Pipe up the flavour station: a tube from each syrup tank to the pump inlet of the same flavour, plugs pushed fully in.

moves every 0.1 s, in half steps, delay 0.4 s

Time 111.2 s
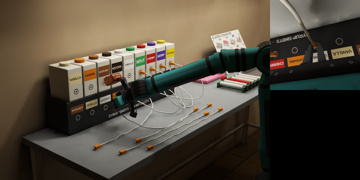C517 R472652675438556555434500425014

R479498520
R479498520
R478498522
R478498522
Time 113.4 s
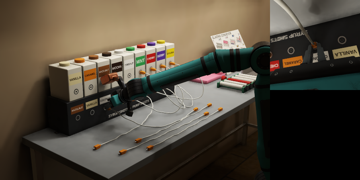C517 R467652679438555555434500425014

R541430477500504500500
R566408473498508499500
R606412485495520501500
R641434503492534502500
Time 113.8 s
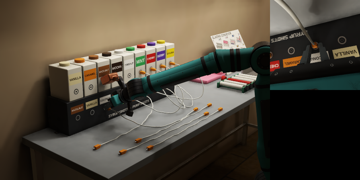C517 R467652679438556555434500425025

R669458519490544501500
R683474527488550500500
R688480530488554500500
R690484531487556502500
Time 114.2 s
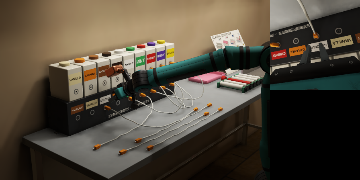C517 R476641675440556557431499428025

R692484532486558501500
R693484530486558501503
R694484528487558499500
R694484528487558499500
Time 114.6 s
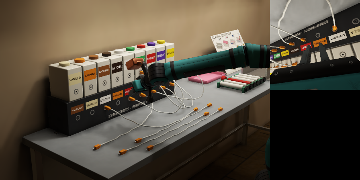C517 R505635679456560567414494450025

R693486525487558499500
R693484525487560499500
R691484524488558500500
R691486524488558500500
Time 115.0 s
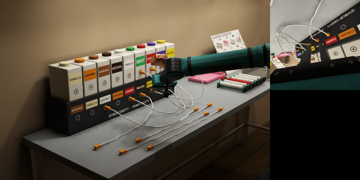C517 R531633684474564572404490474025

R688496530488558500500
R674512538487556499500
R619550557489546498500
R557586574492534498500
